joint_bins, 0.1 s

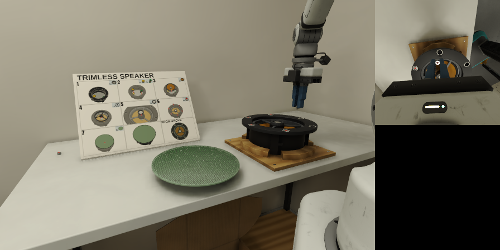R joints 74 33 93 0 54 54, 213 -550 148, 0 1 -100, -78 62 0, 10. Torso joints 495. Camera 174 239 276, 51 -82 -27, -85 -52 -2

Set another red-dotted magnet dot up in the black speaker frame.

129 128 128 128 128 127 0 128
